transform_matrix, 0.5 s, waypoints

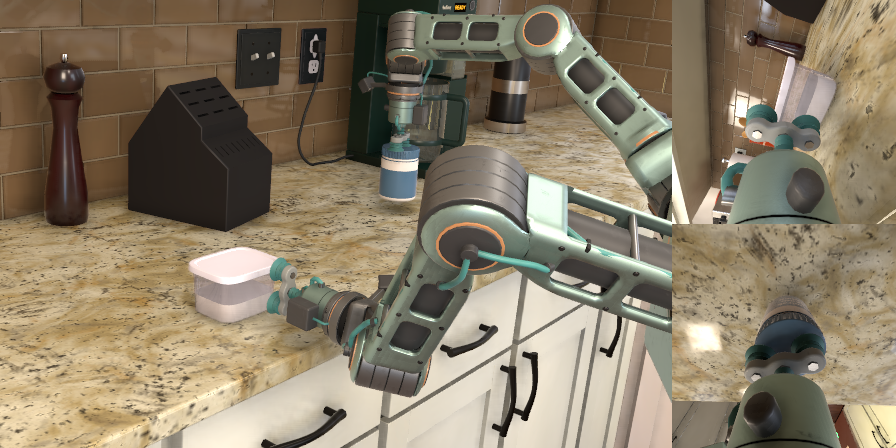R 525 -618 1092, -2 -1 -100, -23 -97 1, 0. L 642 -5 1032, 85 -53 5, 4 -3 -100, 40. Camera 445 1093 1475, 11 -95 -30, -99 -13 7
right matrix: 0.974 -0.226 -0.017 0.525 -0.226 -0.974 -0.010 -0.618 -0.014 0.014 -1.000 1.092; gripper: 0.000
left matrix: -0.532 0.040 0.846 0.642 -0.847 -0.026 -0.531 -0.005 0.001 -0.999 0.048 1.032; gripper: 0.040

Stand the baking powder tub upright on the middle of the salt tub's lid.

right matrix: 0.995 0.098 -0.015 0.581 0.098 -0.995 0.009 -0.437 -0.014 -0.011 -1.000 1.138
left matrix: -0.532 0.038 0.846 0.643 -0.847 -0.026 -0.531 -0.006 0.002 -0.999 0.046 1.030
